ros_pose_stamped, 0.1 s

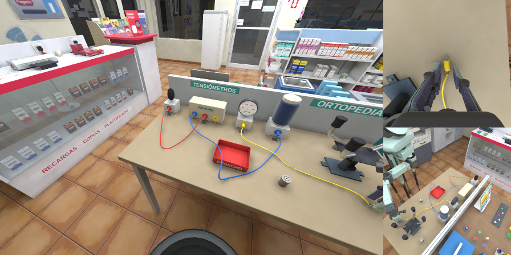R 447 -613 36, -1 -1 -100, -76 65 0, 26. Base. Camera 241 3 517, 76 3 -64, 3 -100 0
pose: {position: {x: 0.4470, y: -0.6132, z: 0.0363}, orientation: {x: 0.417, y: -0.909, z: 0.001, w: 0.008}}
gripper: {position: 0.0263}
base: {forward: 0.0000, left: 0.0000, turn_left: 0.000}

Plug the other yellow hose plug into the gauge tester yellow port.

pose: {position: {x: 0.4471, y: -0.6133, z: 0.0234}, orientation: {x: 0.416, y: -0.909, z: 0.002, w: 0.008}}
base: {forward: -0.0001, left: 0.0000, turn_left: 0.000}
